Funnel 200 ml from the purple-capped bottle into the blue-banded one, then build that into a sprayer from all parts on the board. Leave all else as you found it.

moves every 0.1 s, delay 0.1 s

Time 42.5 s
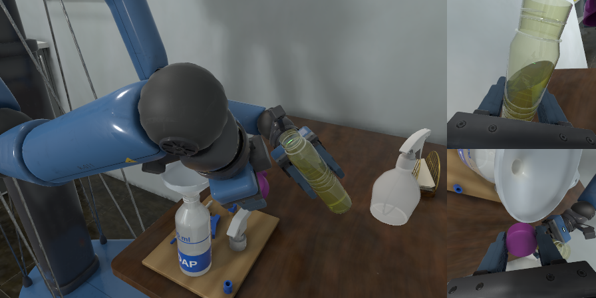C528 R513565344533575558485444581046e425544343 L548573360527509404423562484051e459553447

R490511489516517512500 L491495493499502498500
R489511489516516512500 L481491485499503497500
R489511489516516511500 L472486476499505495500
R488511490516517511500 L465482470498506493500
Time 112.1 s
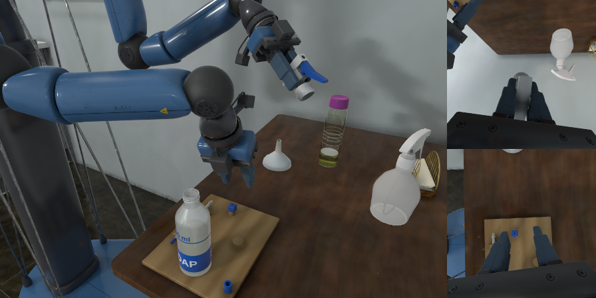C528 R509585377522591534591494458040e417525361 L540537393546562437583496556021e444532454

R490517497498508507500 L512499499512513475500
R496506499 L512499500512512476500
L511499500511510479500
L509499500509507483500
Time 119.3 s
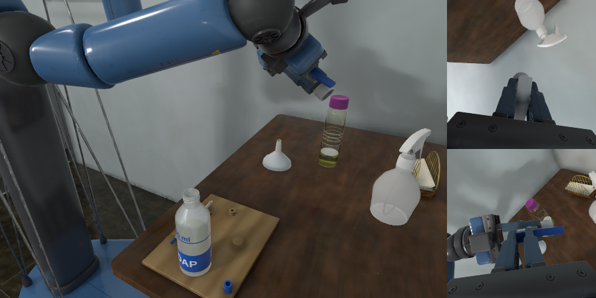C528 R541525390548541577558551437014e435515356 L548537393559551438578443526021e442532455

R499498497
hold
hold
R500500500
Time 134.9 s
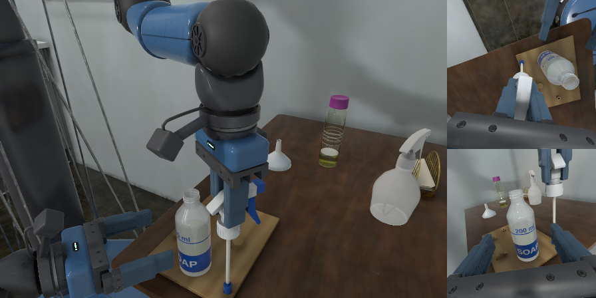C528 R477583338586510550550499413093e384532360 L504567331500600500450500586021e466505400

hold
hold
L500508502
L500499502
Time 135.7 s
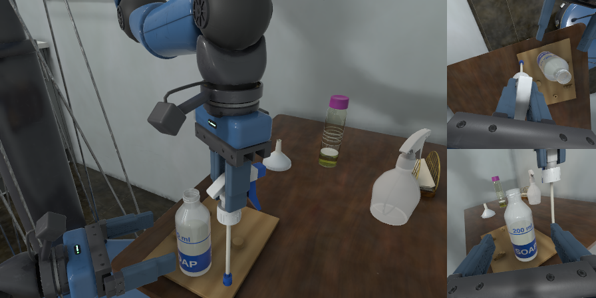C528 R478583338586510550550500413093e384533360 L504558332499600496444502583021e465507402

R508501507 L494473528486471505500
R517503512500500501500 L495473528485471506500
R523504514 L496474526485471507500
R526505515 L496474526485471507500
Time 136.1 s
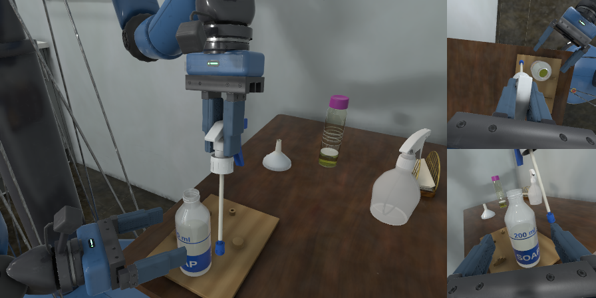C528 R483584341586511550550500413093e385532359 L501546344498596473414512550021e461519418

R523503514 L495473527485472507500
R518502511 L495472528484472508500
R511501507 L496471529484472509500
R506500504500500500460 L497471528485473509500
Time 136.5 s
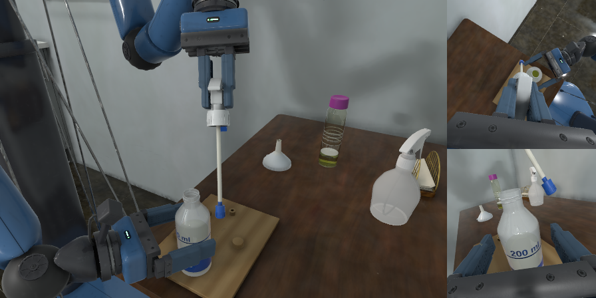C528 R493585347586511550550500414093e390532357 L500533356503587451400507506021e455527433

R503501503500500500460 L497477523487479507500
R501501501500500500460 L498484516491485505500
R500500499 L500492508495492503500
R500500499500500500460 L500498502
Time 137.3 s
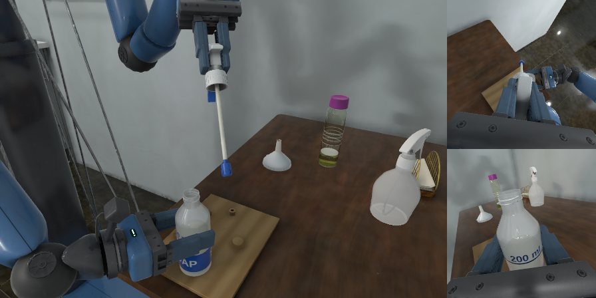C528 R494585348586511550550500414057e391532356 L499524365511578438403495476021e449530444

hold
hold
hold
hold
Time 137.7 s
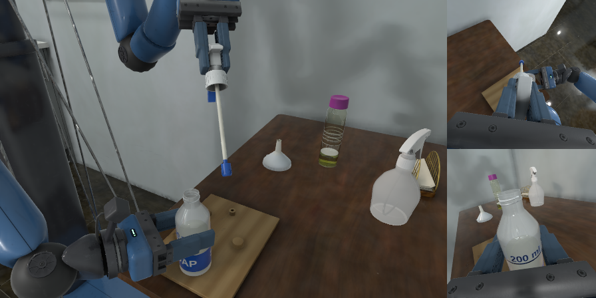C528 R494585348586511550550500414056e391532356 L499524365511578438403495476021e449530444

hold
hold
R499494500
R500488499499501500500
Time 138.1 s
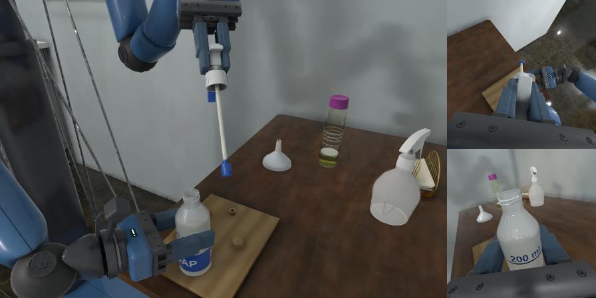C528 R494585348586511550550500414056e391532356 L499524365511578438403495477021e449530444

R504483492495502498500
R507482486490504496500
R509487481487506496500
R510492479486506495500
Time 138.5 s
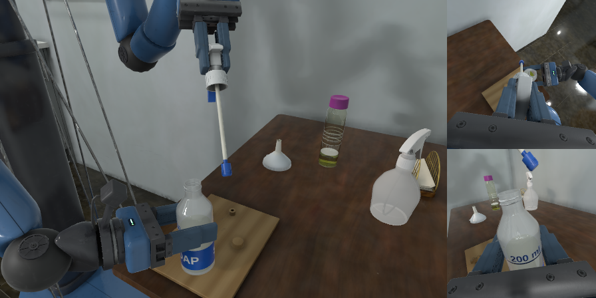C528 R496579343589513545546489412056e388532359 L499524365511578438403495477021e449530444

R512494480485506494500
R515494482484507494500
R516494486484507495500
R517494488484506495500
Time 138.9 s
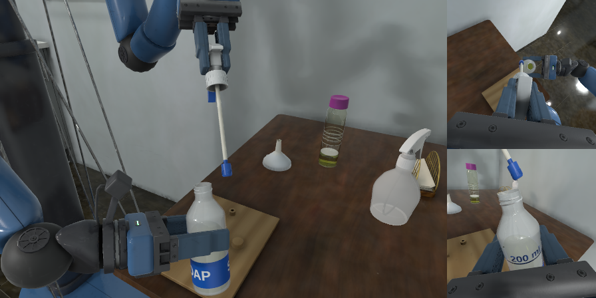C528 R502576334594515532535465413056e388532358 L499524365511578438403495477021e449530444

R518494489484506494500
R518494490485506494500
R514495492488505496500
R509497495492503497500
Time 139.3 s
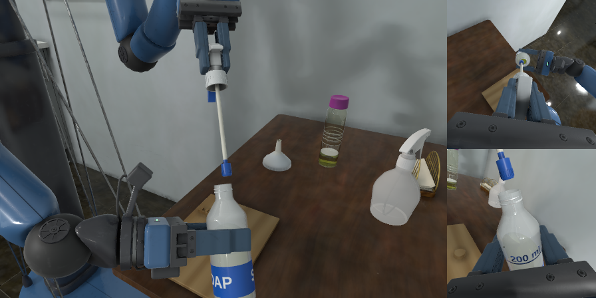C528 R510574330597513520524443422056e391532357 L499524365511578438403495477021e449530444

R504498497496502498500
hold
R500499501499500500500
hold
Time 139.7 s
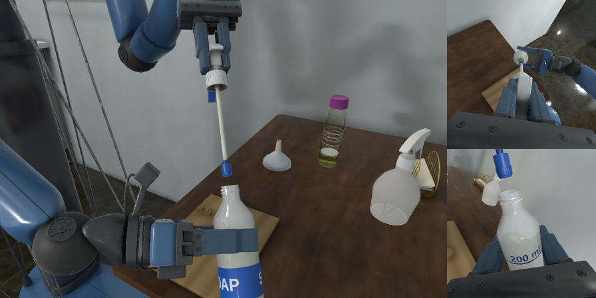C528 R511574328598513517521438424056e392532357 L499524365511578438403495477021e449530444

L500500500500499500500
L501501499500497502500
L502503498500494505500
L503506495499493506500
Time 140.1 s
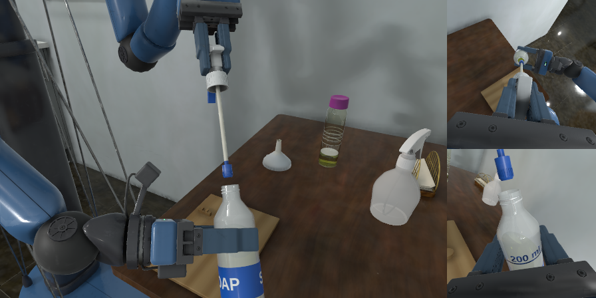C528 R511574329598513517521438425056e392532357 L499525365511578439404493473021e449530443

L503509493499493506500
L502513490
L502517487500499501500
L503523483
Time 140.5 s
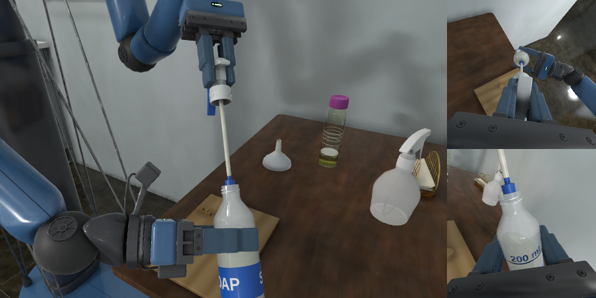C528 R511574329598513517521438425056e392532357 L500530361511579439407486466021e449530443

L504527479
L504529478
L504529477
L504529478
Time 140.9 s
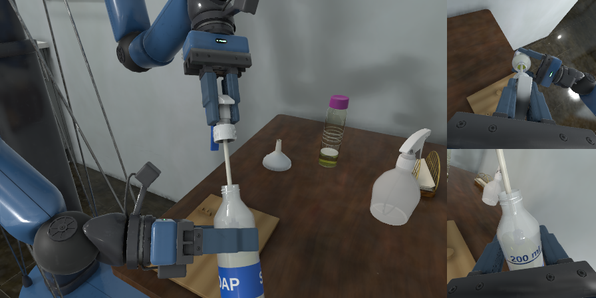C528 R511574329598513517521438425056e392532357 L502542352510579439407486466021e448530442

L504527479
L503519484
L501512490
L501509493
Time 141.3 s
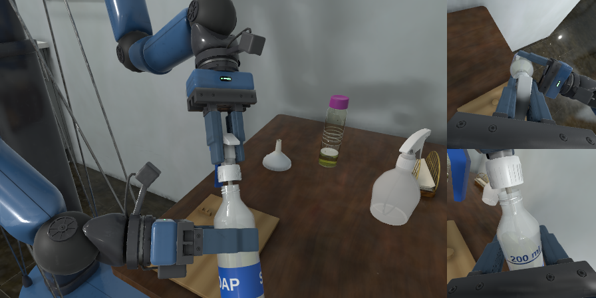C528 R511574329598513517521438425056e392532357 L504553343510579439407486466021e449529439

L501507494
L501505496
L501503497
hold
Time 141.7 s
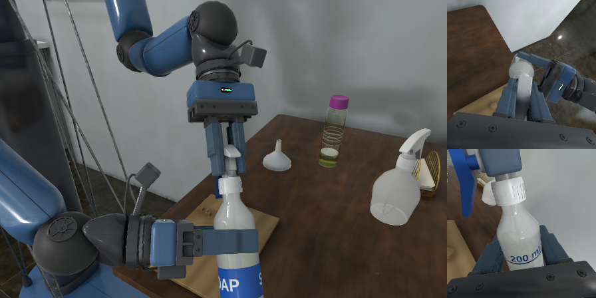C528 R511574328598513516521438424056e392532357 L504556341510579439407486466021e450529438

hold
R499497502
hold
hold
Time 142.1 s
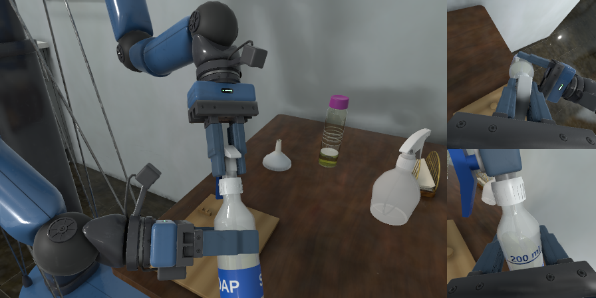C528 R511574328598513516521438424056e393532357 L504556341510579439407486466021e450529437

hold
R499498502499497501500 L500502499503516487500
R499498503499495502500 L500502499505533474500
R500497503499494503500 L501502499506539469500
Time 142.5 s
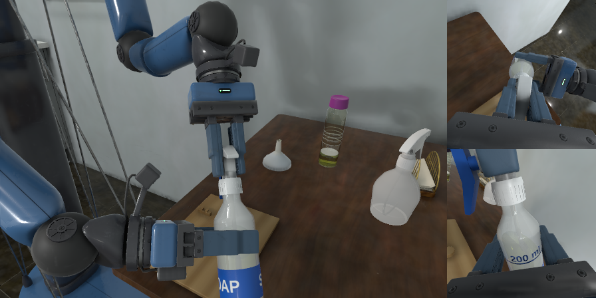C528 R511574328597515519524438425056e393532356 L504556341510579439402499483021e450529437

R499498503499494503500 L501502499506540469500
R499498503499494503500 L500502499506540469500
R499498503499494503500 L500502500506540469500
R499497503499494503500 L500502499506540469500
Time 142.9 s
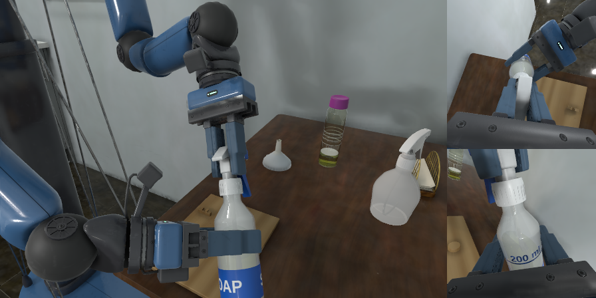C528 R511574329594521527534439428056e395531354 L504556341511579439426547548021e450529438

R499498502499495503500 L500502499506540469500
R499498503499494503500 L500502499506540469500
R498498503499494503500 L500502499506539469500
R499498503499494503500 L500502499506539469500
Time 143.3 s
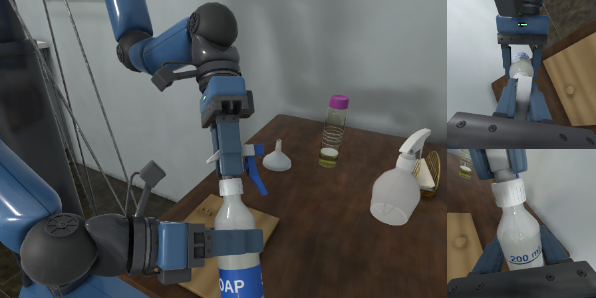C528 R511575329591526533542441431056e396531353 L504556341511578439484562577021e450529438

R499498503499494504500 L501502499506540469500
R498498503499494504500 L500502499507540469500
R498498502499495503500 L500502499507540469500
R499498502499495503500 L500502499506540469500
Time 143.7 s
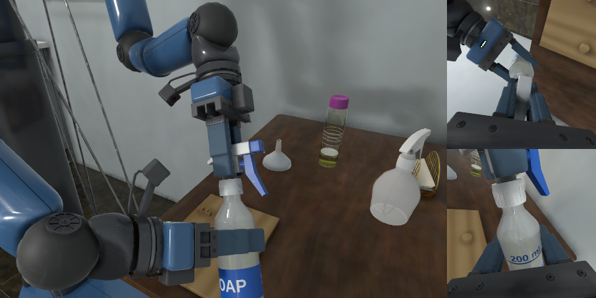C528 R511575329586532539551443435056e399530351 L504556340511579439557545568021e450529437

R499498502498494503500 L501502499506539469500
R498498502499494504500 L500502499506540469500
R498498503499494504500 L500502500507540469500
R499498503499494503500 L500502500507539469500
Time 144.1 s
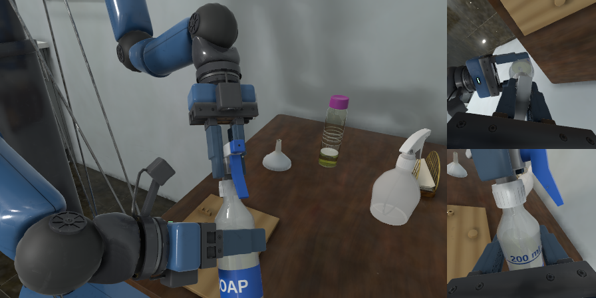C528 R510575329581538545559446440056e401529349 L504556340510578439598503521021e450529437

R499498502499494503500 L500502499506539469500
R498498502499495503500 L500502499506540469500
R498498502499495503500 L500502499507540469500
R498498502499494504500 L501502500507540469500
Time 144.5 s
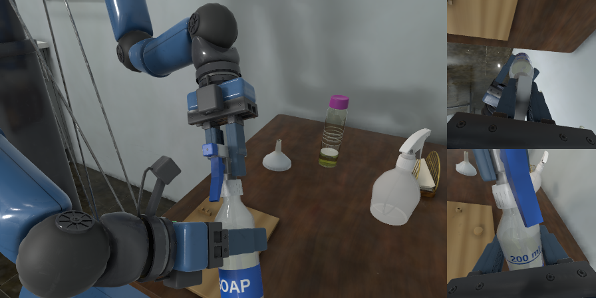C528 R510575330575542551566448445056e404528346 L504556340510578439583459462021e450529437

R499497502499494503500 L501502500506538470500
R499498502499496502500 L501503500505528478500
R499498502499497501500 L500502500503518485500
R499497502499497501500 L500502500503514488500
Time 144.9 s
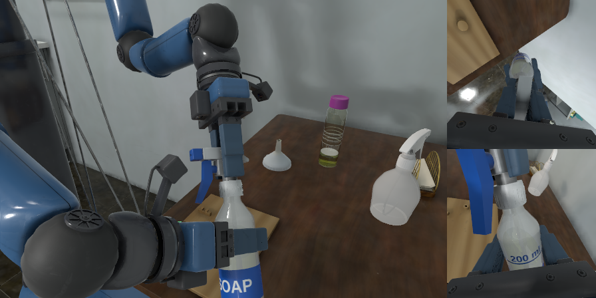C528 R510576330570547555572451450056e407527344 L504556340510578439535440428021e450529437

L500502500503513489500
R499497502500498501500 L500502499503513490500
R498497502500497501500 L500502499503515488500
R499497502500496502500 L500502499504525481500
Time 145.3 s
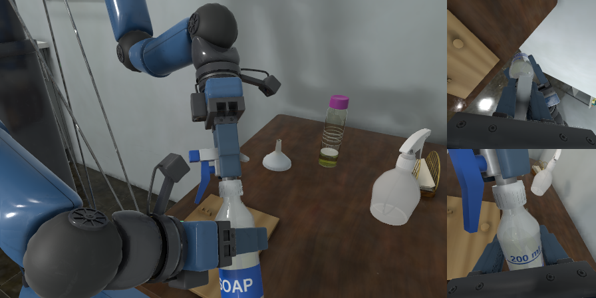C528 R510576330567548556574453452056e409526343 L504556340511579439509438422021e450529437

R499498502499495503500 L501503500505535473500
R499498502499494503500 L501503500506539470500
R498498503500495503500 L500503500506536471500
R498497502500496502500 L500502500504523482500
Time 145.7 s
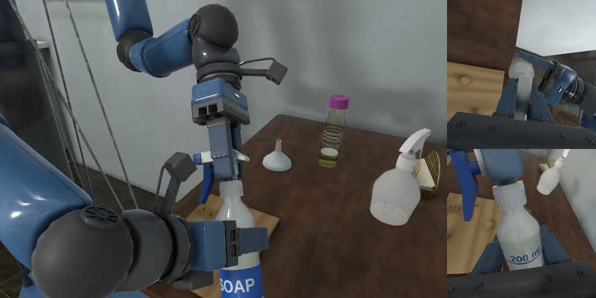C528 R510576330561552560579456458056e412524341 L504557340511578439447452430021e450529437

R499497502500498500500
hold
hold
L500502499
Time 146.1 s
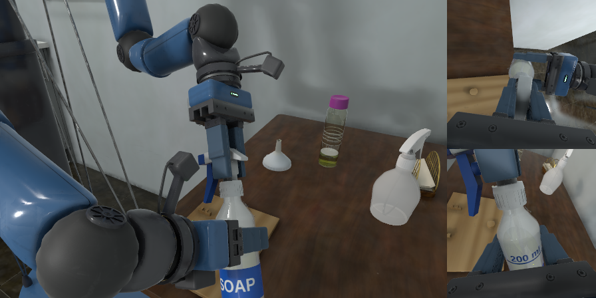C528 R510576330559553561581457459056e413524340 L504557340510579439434460437021e450529437

R499497501
L500502499501500500523
hold
hold
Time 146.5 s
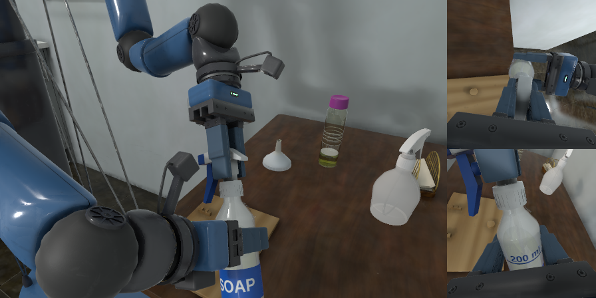C528 R510576330559553561581457459056e413524340 L504557340510579439434460437021e450529437

hold
hold
hold
L499494505
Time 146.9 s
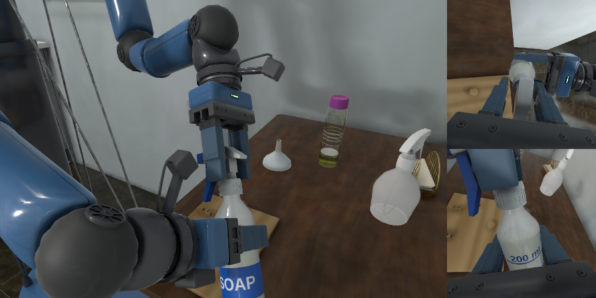C528 R509575331559553561581457460056e413524340 L504557340510579440434460437044e450529437

L497485512
L496479517
L497477518
L497483513498491507500
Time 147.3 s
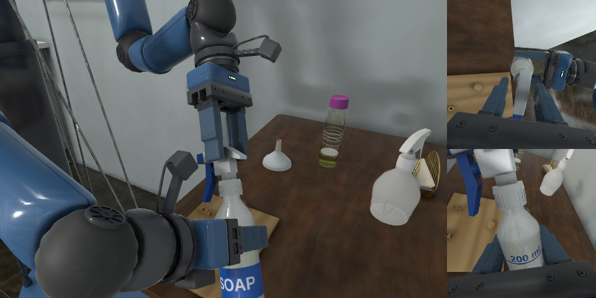C528 R509575331559552562581457460056e413524340 L503550345511579440434460436044e449529439

L498493505496475519500
L500499501495464528500
L500500499494460531500
L500499500494460531500
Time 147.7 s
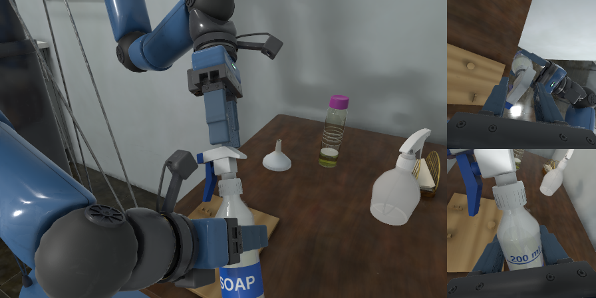C528 R509575331559553561581457460056e413524340 L503547348511579439479442421044e449530440

L499499501495460531500
L500499501495460531500
L500500500494460530500
L500500500494460530500
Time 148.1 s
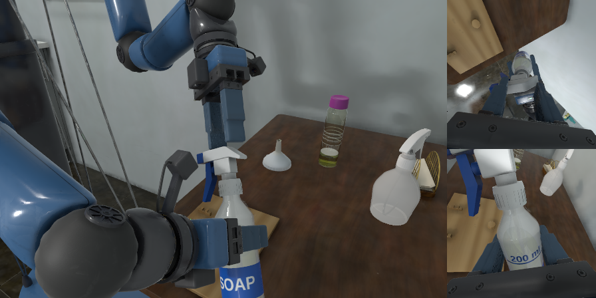C528 R509575331559553561581457460056e413524340 L503547348510579440554445437044e449530440

L499500500494460531500
L499499500494460531500
L500499500494460531500
L500500500494460531500
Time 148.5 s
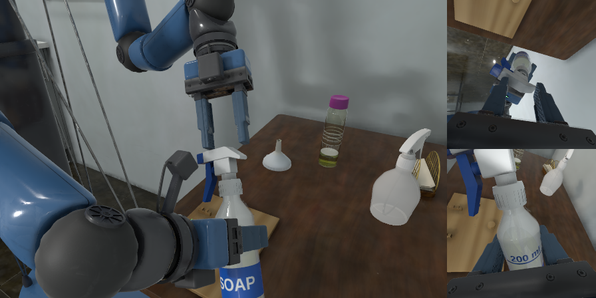C528 R509575331559553561581457460056e413524340 L503547347511579439597479490044e449530440

L500500500494460531500
L499500501495460531500
L499499501495460531500
L500502498495469523500
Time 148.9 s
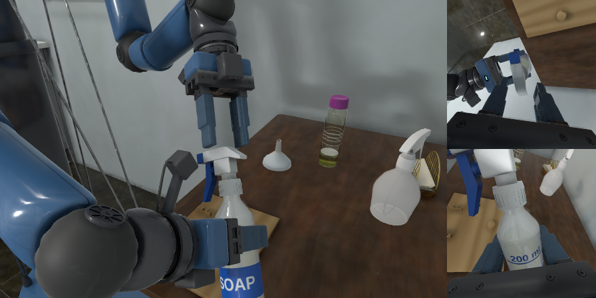C528 R509575331559553561581457460056e413524340 L503547348510579440577532555044e449530440

L501507494497486510500
L501513490500497503500
L502517486
L502518486
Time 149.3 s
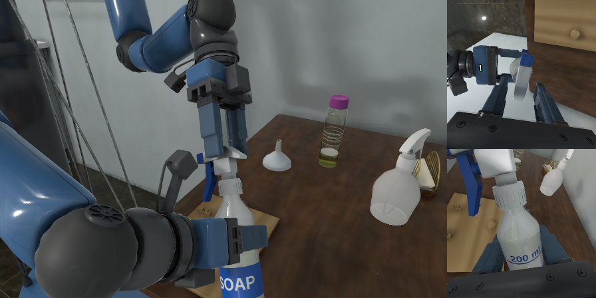C528 R509575331559553561581457460056e413524340 L504552344510579440566540564044e449530439

L502514490
L501508494
L500503498
hold
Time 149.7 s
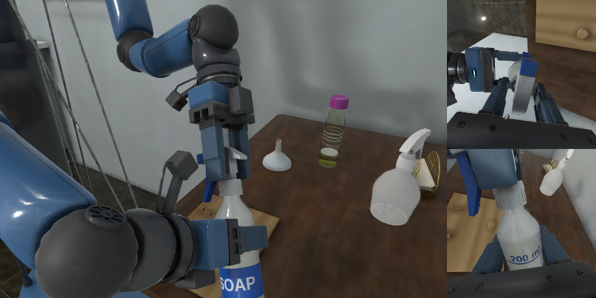C528 R509576331559553561581457460056e413524340 L504557340510579440566540563044e450529437

hold
L500499500500500500460
L500499500500500500460
L500500501500500500460
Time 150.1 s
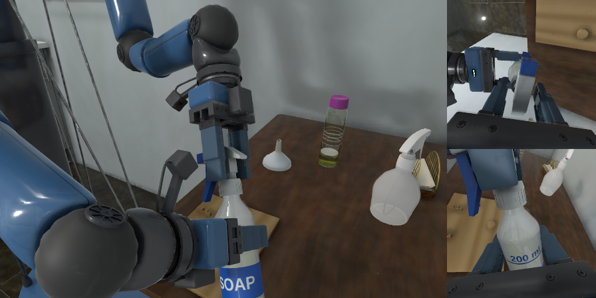C528 R509575331559553561581457460056e413524340 L504557340510579440566540563044e450529437

L499500501
L499500500500500499470
hold
hold
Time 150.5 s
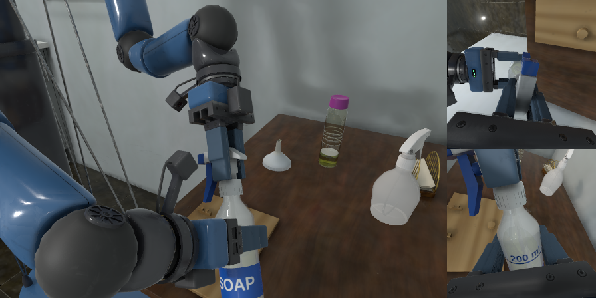C528 R509576331559552561581456460056e413524340 L504557340511579440567539563021e450529437

L500500500
hold
hold
hold
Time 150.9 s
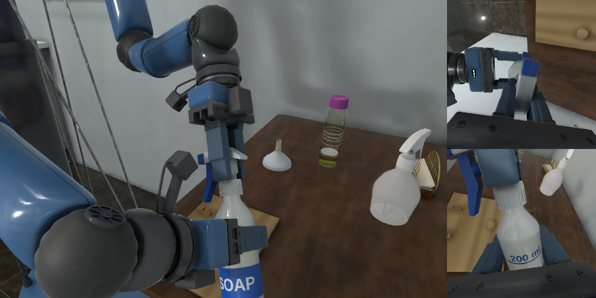C528 R509576331559552561581456460056e413524340 L504557340511579440567539563021e450529437

hold
hold
hold
hold
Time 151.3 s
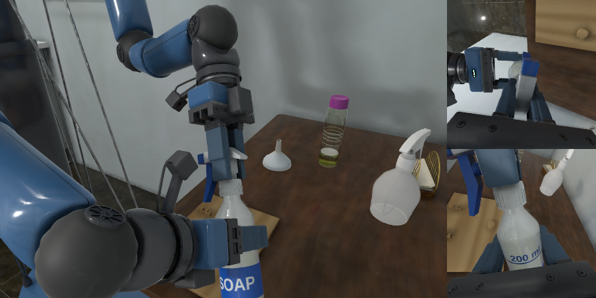C528 R509576331559552561581456460056e413524340 L504557340511579440567539563021e450529437

L500500500502516488500
L500500500504532476500
L500500500505537472500
L499500500505537471500
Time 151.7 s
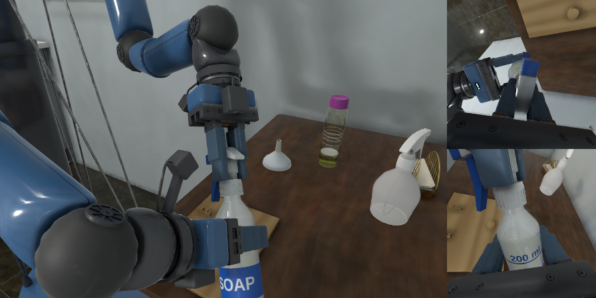C528 R509576331559553561581457460056e413524340 L504557340511579439590518540021e450529437

L499500500505538471500
L499500500506538472500
L499500500506538472500
L499500500506536473500
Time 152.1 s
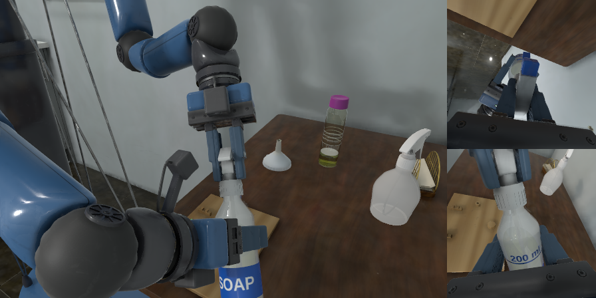C528 R509576331559553561581457459056e413524341 L504557340511579439595474484021e450529437

L499500500504527480500
L499500501503518488500
L499500501503514491500
L499500501503513491500
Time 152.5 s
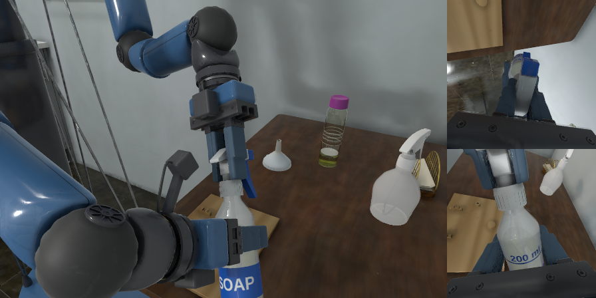C528 R509576331559553561581457459056e413524340 L504557340511578439572451450021e450529437

L499500500503512491500
L500500500503512492500
L500500501503513492500
L499500501502513491500
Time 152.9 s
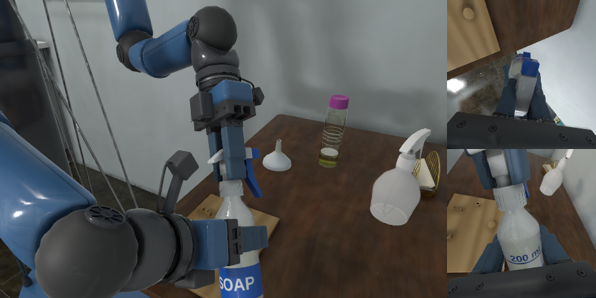C528 R509575331559552561581457459056e413524340 L505557340511578439553443437021e450529437

L499500501503513491500
L499500501503513491500
L499500500503513491500
L500500501503514490500
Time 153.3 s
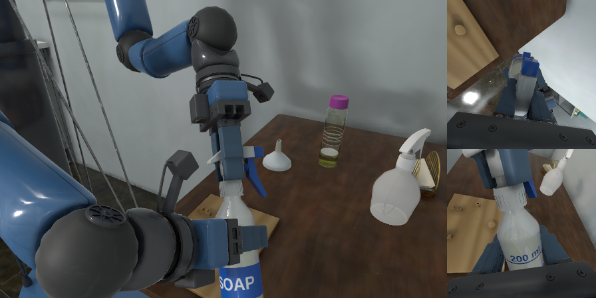C528 R509576331559553561581457459056e413524340 L504557340511578439531438427021e450529437

L500500501504523483500
L500500501506531477500
L499500501505525481500
L499500501504516489500
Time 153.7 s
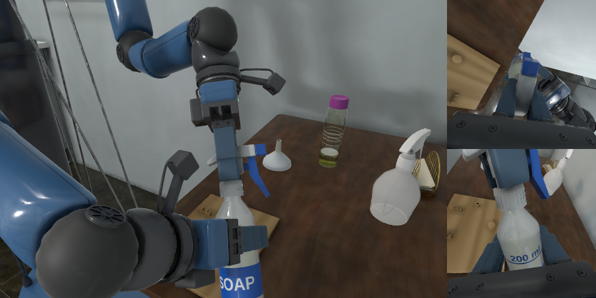C528 R510576331559552562581457459056e413524340 L504557340511578439486440421021e450529437

L499500501503512492500
L500500501503511492500
L500500501503511492500
L500500501503511493500
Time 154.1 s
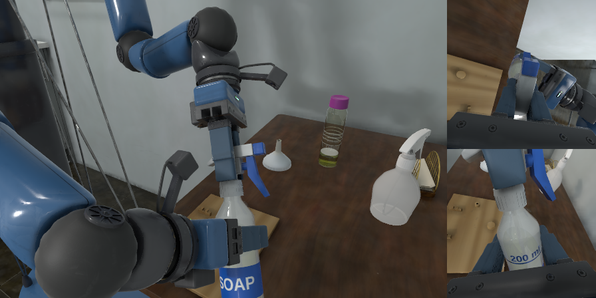C528 R510575331559552561580457459056e412524341 L504557340511578438464446424021e450529437

L499500501503508494500
L499500501502505496500
L499500501502505497500
L500500501502505498500
